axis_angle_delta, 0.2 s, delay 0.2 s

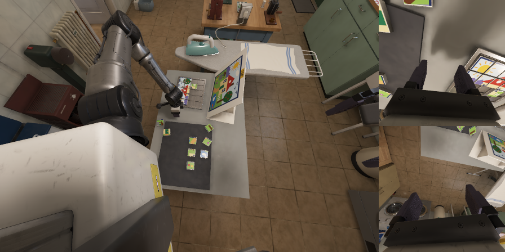R 499 43 588, 0 0 -100, 0 100 0, 94. L 197 461 66, 0 0 -100, 26 97 0, 60. Base. Head 75 69. Camera 174 54 813, 9 35 -93, 97 -26 0

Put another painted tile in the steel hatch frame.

right position: 0.0 0.0 0.0
left position: -7.8 -8.8 -0.5; rotation: -0.04 -0.04 1.00 3.9
head: 0.0 -0.1
